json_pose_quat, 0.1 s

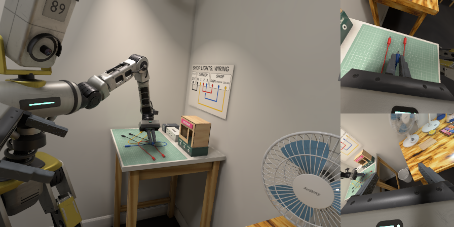R 370 -135 1090, 55 72 -43, 65 -69 -32, 110. L 216 506 880, 56 -46 -69, -63 -78 0, 11. Base. Camera 704 -347 1256, -41 88 -21, 89 44 9
{"right": {"position": [0.370, -0.135, 1.090], "rotation": [0.320, -0.813, -0.228, -0.429], "gripper": 0.110}, "left": {"position": [0.216, 0.506, 0.880], "rotation": [0.135, 0.865, -0.306, 0.373], "gripper": 0.011}, "base": [0.000, 0.000, 0.000]}

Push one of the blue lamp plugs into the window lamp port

{"left": {"position": [0.228, 0.515, 0.878], "rotation": [0.101, 0.888, -0.231, 0.383], "gripper": 0.000}}
